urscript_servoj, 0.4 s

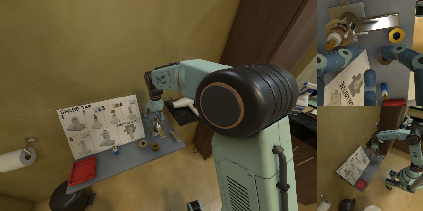R joints -10 16 87 -2 67 -136, 488 84 182, -1 0 -100, -84 54 1, 36, tips 0 -26 147, 23 13 147, -23 13 147. Torso joints 171. Camera 62 187 632, 75 -21 -62, -27 -96 0
servoj([-0.1738, 0.2756, 1.5111, -0.0332, 1.1719, -2.3820])
rq_move(190)
set_thumb([0.000, -0.026, 0.147])
set_index([0.023, 0.013, 0.147])
set_middle([-0.023, 0.013, 0.147])
set_torso([0.171])

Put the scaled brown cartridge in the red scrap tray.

servoj([-0.1189, 0.4390, 1.2967, -0.0199, 1.2163, -2.2240])
rq_move(194)
set_thumb([0.000, -0.024, 0.146])
set_index([0.022, 0.012, 0.146])
set_middle([-0.020, 0.012, 0.146])
